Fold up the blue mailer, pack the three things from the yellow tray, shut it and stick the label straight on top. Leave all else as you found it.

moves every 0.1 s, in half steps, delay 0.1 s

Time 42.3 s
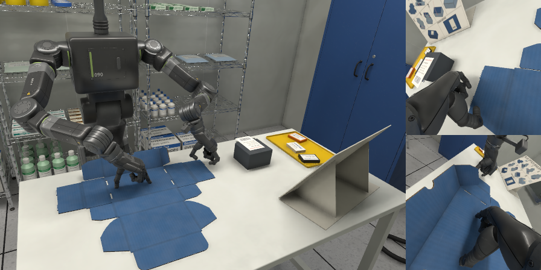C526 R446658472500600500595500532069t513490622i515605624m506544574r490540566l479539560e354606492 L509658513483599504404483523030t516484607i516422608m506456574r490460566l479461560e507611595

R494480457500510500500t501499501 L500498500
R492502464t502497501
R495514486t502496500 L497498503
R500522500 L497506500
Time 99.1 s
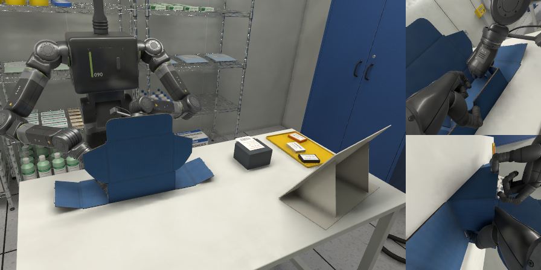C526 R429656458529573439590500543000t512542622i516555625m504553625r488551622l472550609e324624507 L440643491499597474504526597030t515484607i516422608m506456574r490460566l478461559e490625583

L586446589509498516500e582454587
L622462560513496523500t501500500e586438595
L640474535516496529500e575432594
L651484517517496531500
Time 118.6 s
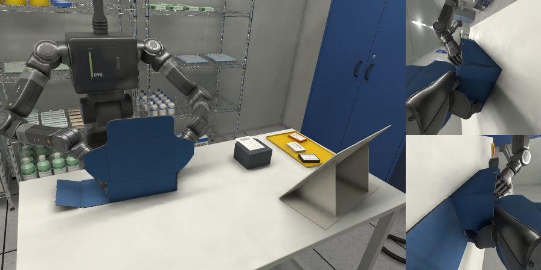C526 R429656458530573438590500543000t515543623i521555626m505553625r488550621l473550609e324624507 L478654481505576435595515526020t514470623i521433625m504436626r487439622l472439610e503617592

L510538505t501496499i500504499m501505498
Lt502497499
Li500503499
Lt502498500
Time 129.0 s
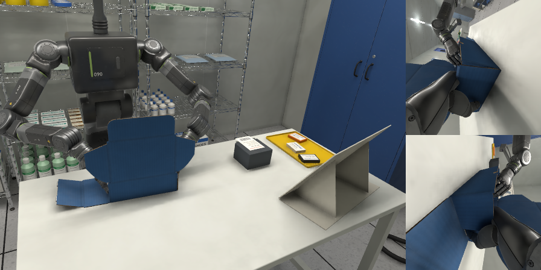C526 R429656458530573439590500543000t515543623i520555626m505553626r488551621l474551608e325624506 L479654482506577437595515527005t513468624i521448623m504449625r487447621l472446610e503615592

Lt503486496i499500500m500503498
Lt503487496i500499500
Lt503488497
Lm501503499
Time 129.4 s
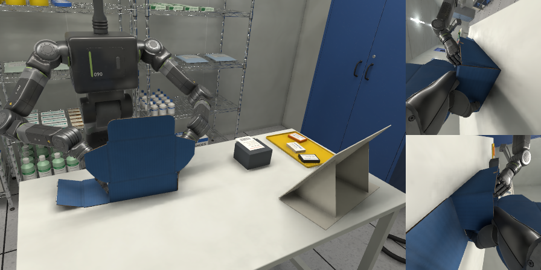C526 R429656458530573439590500543000t515543623i520555626m505553626r488551621l474551608e325624506 L479655482506577437595515527006t513469624i521447624m504449625r487447622l472446610e503615592

Rm500487493r501492496l501499500 Lm501502499l501502499
Lt503489498i500499501
hold
hold
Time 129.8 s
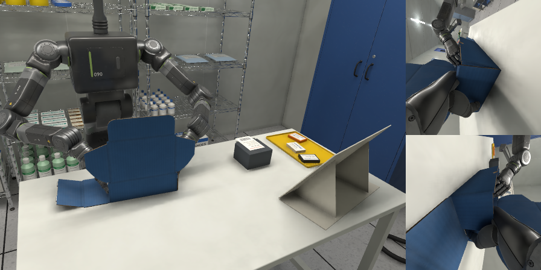C526 R429656458530573438590500543000t515542623i520554625m508553625r488551621l474551608e325624506 L479655482506577437595515527007t513469625i521446624m504449625r487447622l472446610e503615592

hold
L504526502496504498500t504479494i499505498m500505498r501502499
L504514502496502496500t505466486i499512495m500508496r501504498
L503502503497500494500t507457477i499517491m501512493r501505498l501503499
Rm497486492 L503492503497498497500t507458477m501512493
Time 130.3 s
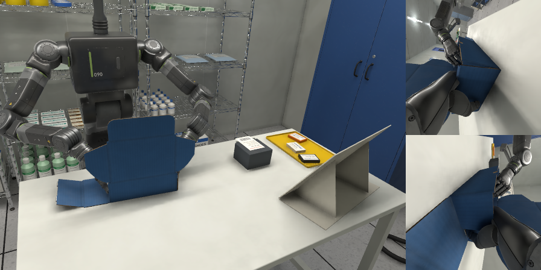C526 R429656458530573439590500543000t516542623i520554626m508553625r488551621l474551608e325624507 L479655482508578438595512528004t513467624i521448624m504448626r488447622l472446610e504615592

L501490504497498497500t507458477i499517491m500514493
L501490501r501506497l501504499
Rm502489493 Lt507459478i499518491
hold
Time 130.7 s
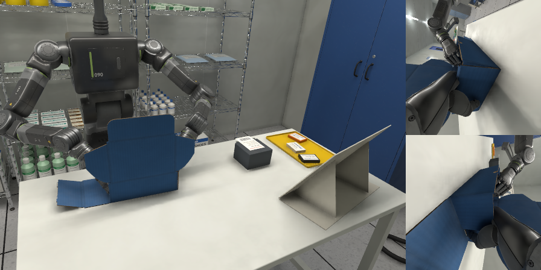C526 R429656458530573439590500543000t515543623i520555626m501552625r488551621l474551608e324624507 L479654482511578439595509529003t514466624i522448624m501448626r488447622l472446610e505614592

hold
L503502497491504508500
L502510496488508511500
L502518496490508509500
L501526499
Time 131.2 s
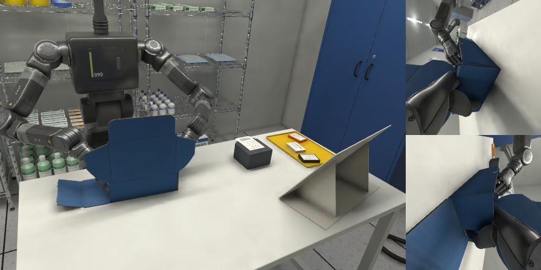C526 R429656458530573439590500543000t515543623i520555626m502553625r488551621l474551608e324624506 L479654482507577437595513527003t514467624i522449624m502449626r488448621l472447610e504615592

Rt505534480m503488494l500499499 L503536500t506456477i498515492r500504498l500503499
L503542500
L503544500
hold
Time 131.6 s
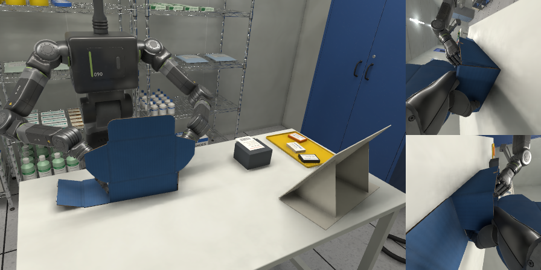C526 R429656458530573439590500543000t515543623i520555626m505553625r488551621l473551608e325624506 L479655482507577437595514527003t513467624i520449623m502449626r487448621l471447610e503615592

L503542500491506502500
hold
hold
Lt507459480i500514493m503511494l502504499
Lt506466485i500510495m503509495r501504499
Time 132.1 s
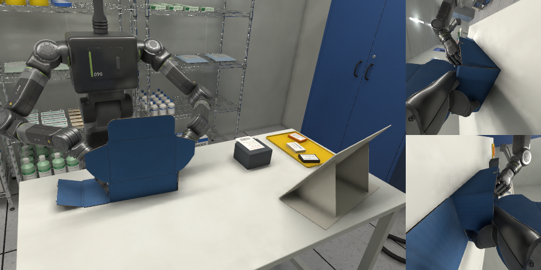C526 R429656458530573439590500543000t515543623i520555626m505553625r488551621l473551608e325624506 L479655482507578437595514528003t513467624i520449623m502449626r487448621l471446610e503615592

Lt505470488i501508496m503508496r501503499
Lt505473490i502506497m503507496
Rm500487492r502491495l500499500 Lt504476492i501505498m502506497
Lt504477493i500504499
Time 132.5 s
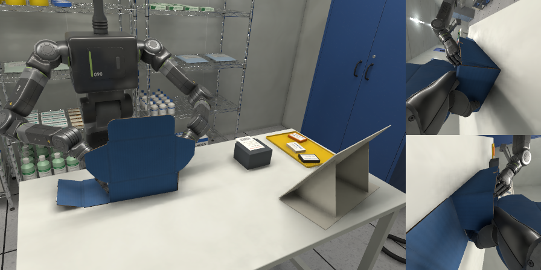C526 R429656458530573439590500543000t515543623i520555626m506553625r488551621l473551608e325624506 L479655482507577437595514527004t513468624i520449623m503449626r488448622l471447610e503615592

Lt504479493r500502499
Rt504535479m496486492r500493496 Li500503498m500505497
Lt503480494i500503499l501503499
Lt503482495i500501499m500504498
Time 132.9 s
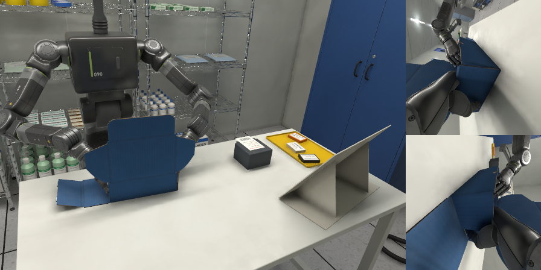C526 R429656458530573439590500543000t515543623i520554626m505553625r488551621l473551608e325624506 L479655482506577437595514527005t513469625i521449623m504449625r487448621l472447610e503615592

Rm502488493r501492496l501498500 Lt503484496
Lt503485496i500499500r500501500
Lt503486496m501503498
Lt503487497
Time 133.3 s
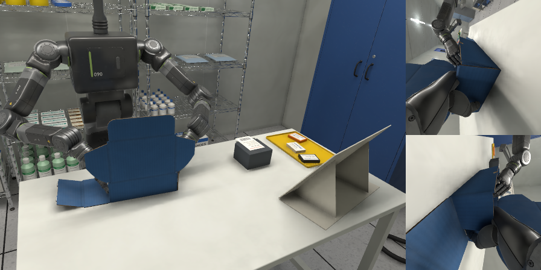C526 R429656458530573439590500543000t515543623i520554626m505553625r488551621l473551609e325624506 L479655482506577437595515527006t513469625i521448624m503449625r487448622l472447610e503616592

Lm501503499
Lr501502499
Rm500487493l501497499 Lt503488497
hold
Lt503484496i500501500m500504498
Rm496486492 L504530502496504498500t504471490i500508497m500507496r500503499e497510511
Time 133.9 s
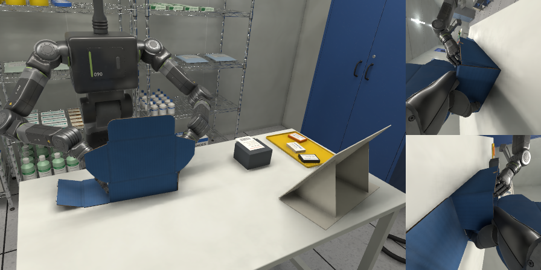C526 R429656458530573438590500543000t515542623i520554626m509553625r488551621l473551609e325624506 L479655482506577437595515527006t513469625i521447624m504449626r488448622l472447610e503616592

L504516502497500497500t507458480i499515493m501511494r500505498l501504499e505500512
L503502503497498494500t508456477i499516492m501512493
Rl502497499 L503492503496498496500m501513493r501506497
L501490501497498497500i501517491r502507497l502505498
